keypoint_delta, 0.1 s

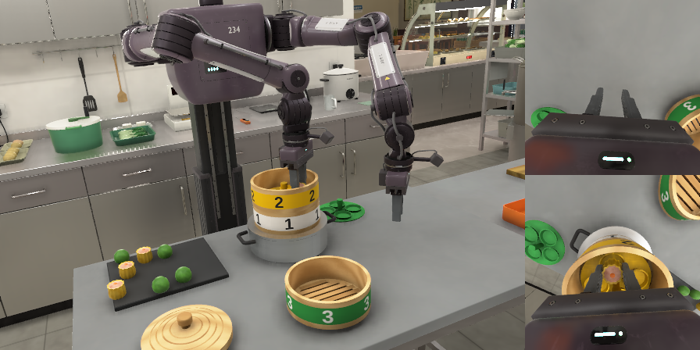R 62 414 1060, 0 100 0, -46 0 -89, 34. L 304 480 1003, 0 100 0, -38 0 -92, 33. Base. Camera 584, -3 33 94, 100 8 0

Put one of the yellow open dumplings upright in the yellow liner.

R501506499506500512493500487 L500500500 B500500500
